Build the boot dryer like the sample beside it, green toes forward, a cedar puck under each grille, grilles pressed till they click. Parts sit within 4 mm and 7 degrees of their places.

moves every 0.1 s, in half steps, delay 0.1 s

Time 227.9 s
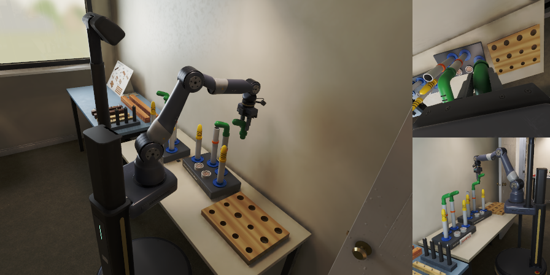C530 R563662569499600499555500416033e490591530

R444442573500502503500
R444442573
R444442576
R441450576499502502500
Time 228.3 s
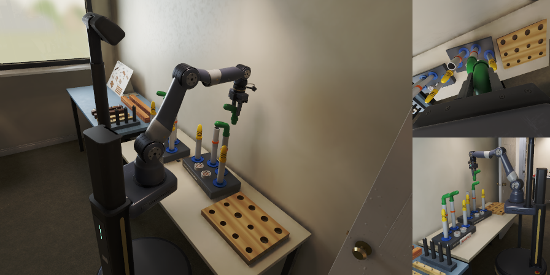C530 R550649586498600499554500416033e485590536

R440466578
R444506573
R450546563502502501500
R468574539
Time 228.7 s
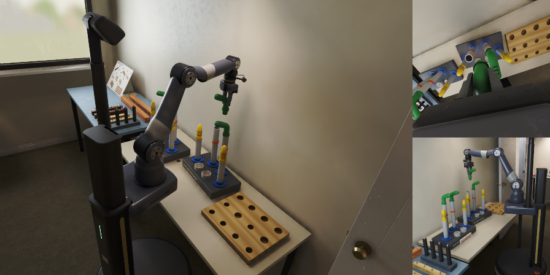C530 R538647603498600498553499415033e481591543

R487582515
R495574503499500502500
R497554497
R498528496
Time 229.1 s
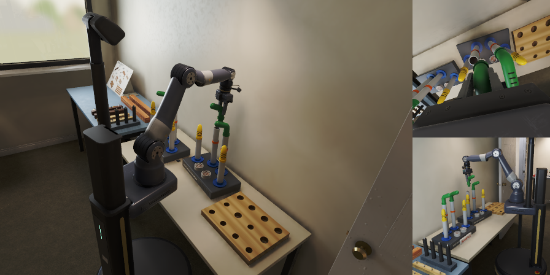C530 R535663608496600497552500415033e481593547

hold
R500498497
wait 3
R500498494
hold
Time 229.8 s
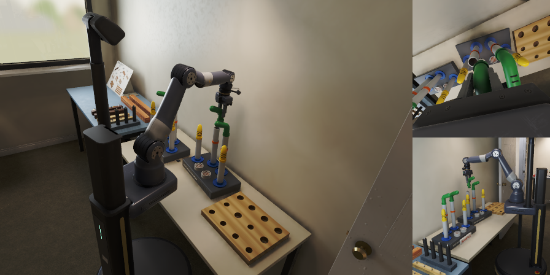C530 R535666607497600497552500415033e482593547

R501498496
hold
hold
hold
R487508518502502501509
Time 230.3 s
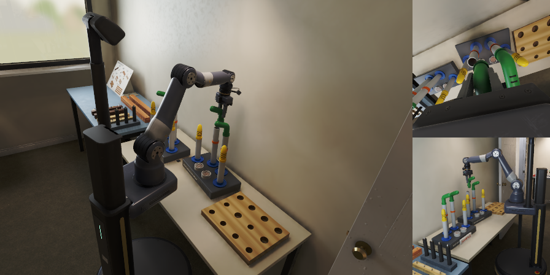C530 R535666607497600497552500415033e482593547

R475518534502504501500
R477524533
R487522518501502498500
R495522503
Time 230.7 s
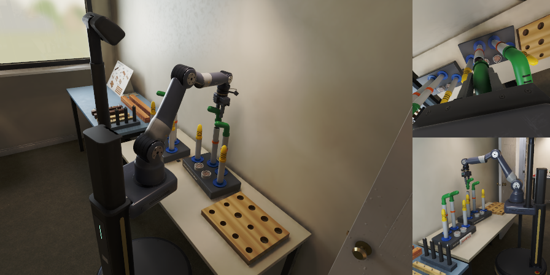C530 R532669613496600498551500414034e481595550

R498520499
R500520497
R500522497
R501522498
